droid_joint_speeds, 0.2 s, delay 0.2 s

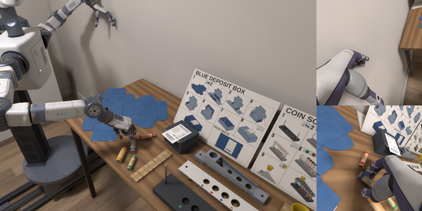R joints 87 75 -96 93 79 -43 16, 587 -444 835, 5 1 -100, 99 13 5, 28, tips 15 25 125, 24 68 126, 6 68 125, -10 40 66, -22 39 59. L joints 57 91 -21 112 98 -83 20, 433 408 1093, 4 -12 -99, -99 11 -6, 96, tips 15 12 123, 21 -106 124, 4 -106 125, -13 -107 121, -23 -99 105. Torso joints 581. Base. Camera 677 -1221 1553, 6 81 -58, 100 -8 0

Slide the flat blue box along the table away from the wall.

[0.07, -0.12, -0.14, 0.23, 0.37, 0.12, -0.65, 0.71, 0.000, 0.000, 0.000, 0.000, 0.000, 0.000, 0.000, 0.000, 0.000, 0.000, 0.000, 0.000, 0.000, 0.000, 0.000, -0.01, 0.01, 0.00, 0.01, 0.00, 0.01, 0.00, 0.00, 0.000, 0.000, 0.000, 0.000, 0.000, 0.000, 0.000, 0.000, 0.000, 0.000, 0.000, 0.000, 0.000, 0.000, 0.000, 0.002, 0.000, 0.000, 0.00]
